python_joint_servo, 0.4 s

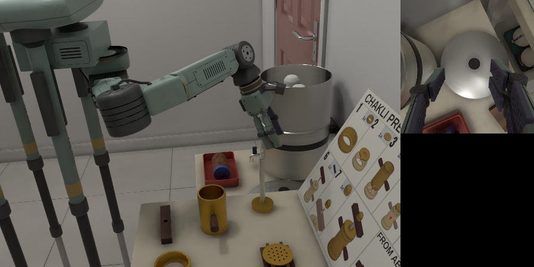R joints 77 100 -80 127 -98 82 75, 686 -100 220, 39 -10 -92, -37 -93 -6, 62. Torso joints 601. Base. Camera 542 -1100 744, -6 89 -45, 100 2 -8
arm.servo_j([1.338, 1.743, -1.402, 2.220, -1.707, 1.434, 1.317])
arm.gripper.move(0.062)
torso.move(0.601)
base.move(0.000, 0.000, 0.000)

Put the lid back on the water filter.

arm.servo_j([1.401, 1.643, -1.641, 2.332, -2.056, 1.296, 1.284])
